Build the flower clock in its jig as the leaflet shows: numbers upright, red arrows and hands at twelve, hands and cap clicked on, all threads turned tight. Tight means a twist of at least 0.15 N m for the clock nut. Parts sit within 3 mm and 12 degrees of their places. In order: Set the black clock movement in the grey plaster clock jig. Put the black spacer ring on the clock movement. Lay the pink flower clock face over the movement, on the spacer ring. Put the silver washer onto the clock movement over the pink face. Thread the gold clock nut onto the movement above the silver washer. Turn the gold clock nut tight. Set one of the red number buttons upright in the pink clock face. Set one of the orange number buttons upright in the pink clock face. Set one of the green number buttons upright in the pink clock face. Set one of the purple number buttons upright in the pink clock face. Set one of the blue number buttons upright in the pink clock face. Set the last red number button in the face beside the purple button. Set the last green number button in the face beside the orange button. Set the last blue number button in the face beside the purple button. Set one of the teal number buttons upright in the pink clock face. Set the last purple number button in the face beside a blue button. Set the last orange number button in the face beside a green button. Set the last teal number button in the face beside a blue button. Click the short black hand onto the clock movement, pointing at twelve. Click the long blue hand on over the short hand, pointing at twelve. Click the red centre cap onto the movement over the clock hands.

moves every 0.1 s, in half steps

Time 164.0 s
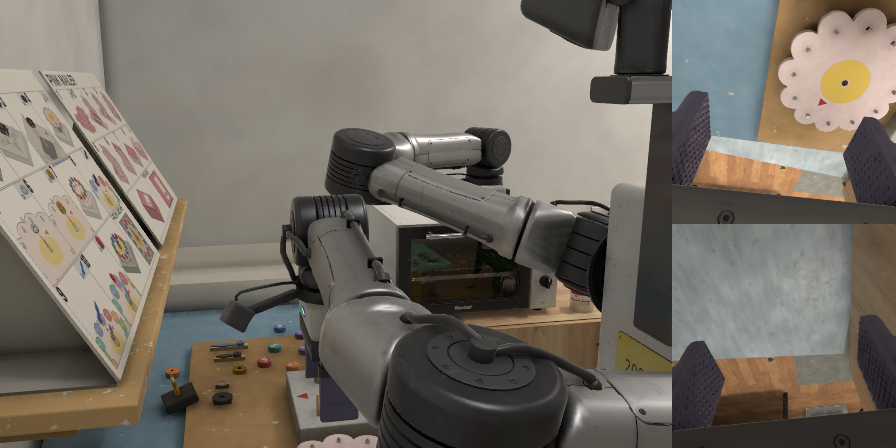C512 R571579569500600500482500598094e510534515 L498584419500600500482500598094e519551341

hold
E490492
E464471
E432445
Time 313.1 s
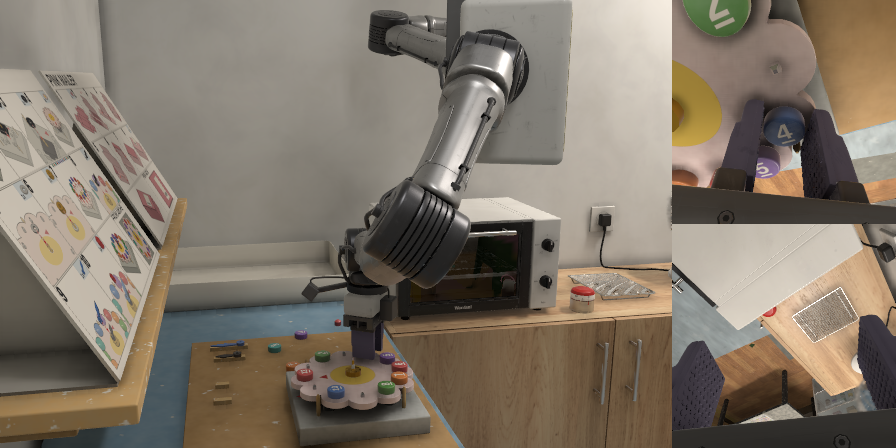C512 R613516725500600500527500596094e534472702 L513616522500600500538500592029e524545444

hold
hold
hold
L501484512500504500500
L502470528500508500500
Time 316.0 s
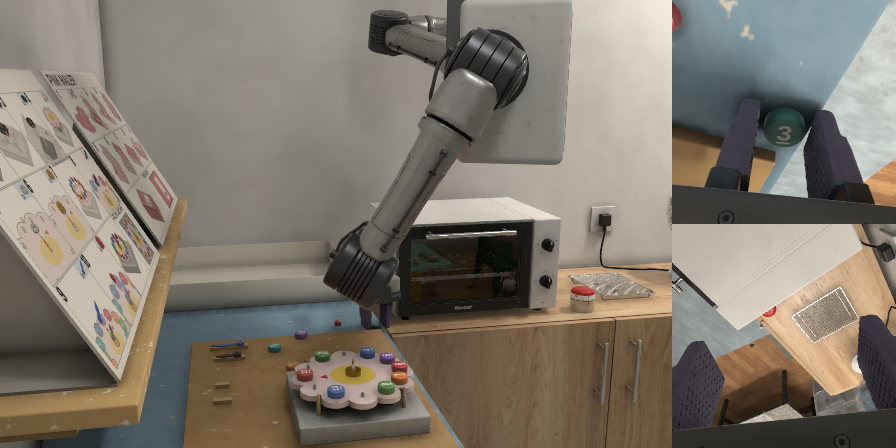C512 R613516725500600500527500596094e534472702 L521634600500600500594500535029e510579519

hold
hold
hold
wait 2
L500480496500498500500
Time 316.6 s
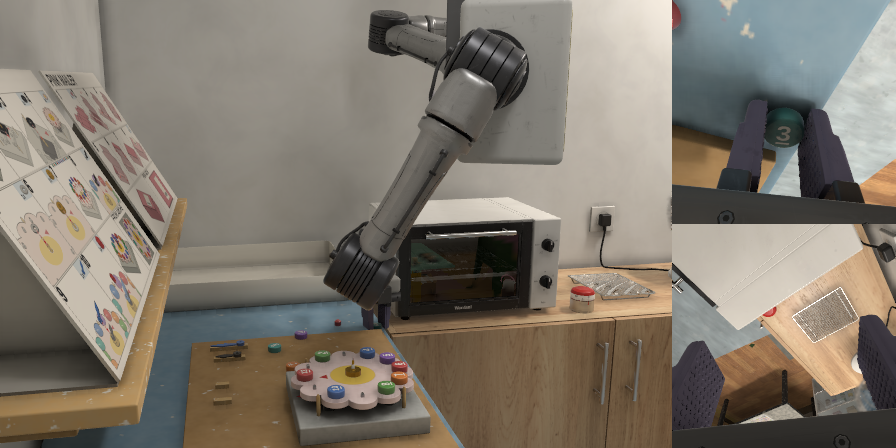C512 R613516725500600500527500596094e534472702 L521634599500600500594500535025e510579519

L497460486500494500500
L488460459500480500500
L482470429500466500500
L481476409500456500500
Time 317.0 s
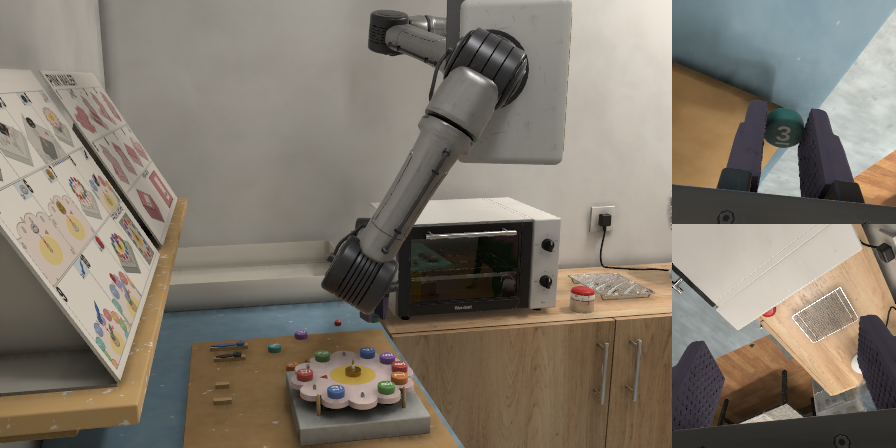C512 R613516725500600500527500596094e534472702 L519626591500600500588500548025e510578510

L478476403498452500500
L476476403498452500500
L476476403500452500500e514478403
L476476403500452500500
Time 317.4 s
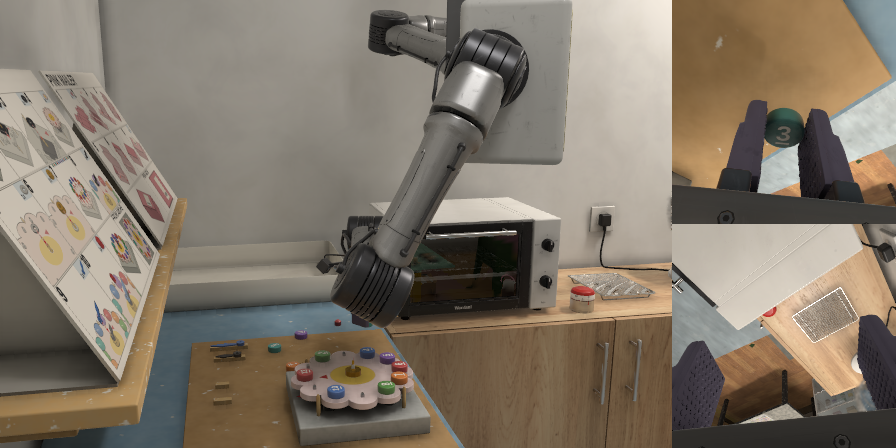C512 R613516725500600500527500596094e535472702 L514621570500600500565500576025e514575488

L476476403500454500500
L478478405500454500500
L478478405500452500500
L476476403500452500500
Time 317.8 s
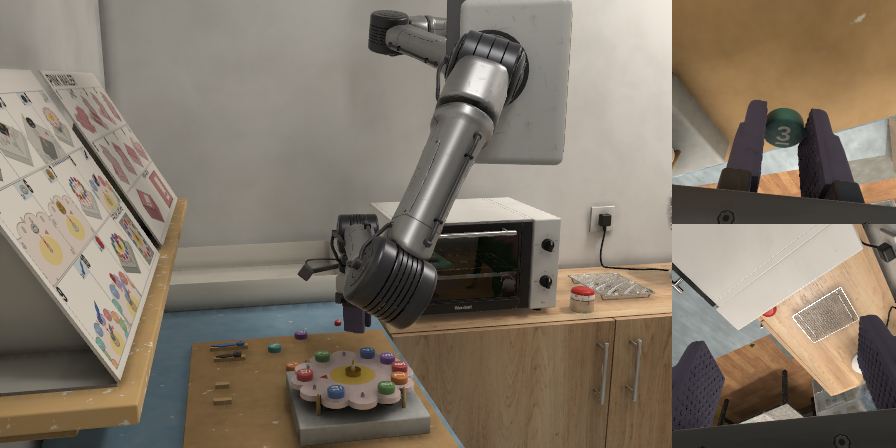C512 R613516725500600500527500596094e535472702 L509616549500600501534500594025e519567467

L476476403498454500500
L476480405498454500500
L479484413500456500500e518432429
L484494433500466500500
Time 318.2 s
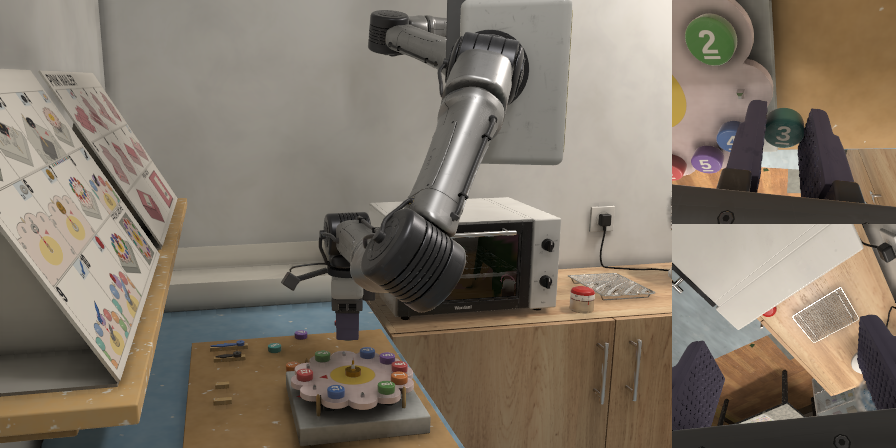C512 R613516725500600500527500596094e535472702 L504611528500600500499500600025e524553450

L489504457500480500500
L495508482500490500500
hold
hold
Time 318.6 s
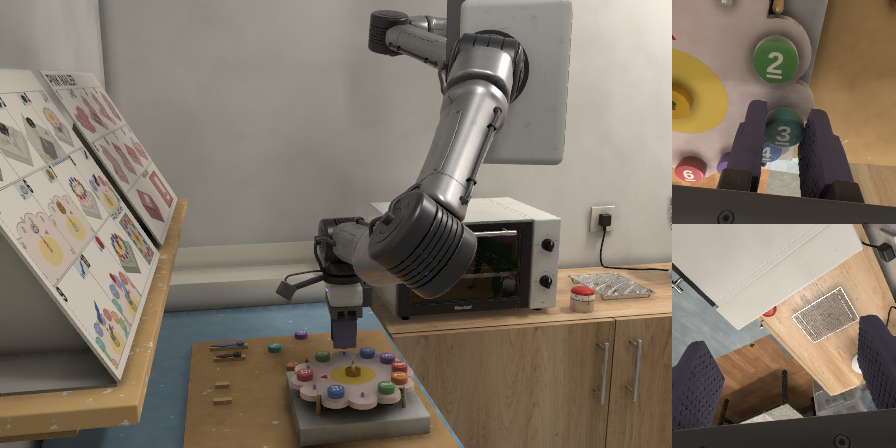C512 R613516725500600500527500596094e535472702 L503612523500600500489500599025e526549446

hold
L500510500500502500500
L500518500
L500520502
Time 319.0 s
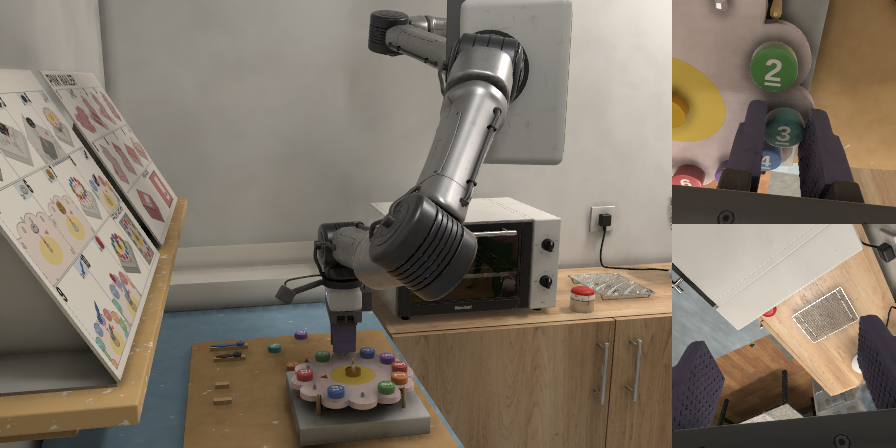C512 R613516725500600500527500596094e534472702 L503614523500600500490500599025e526550446

L500518502500500500511
L500512500
hold
hold
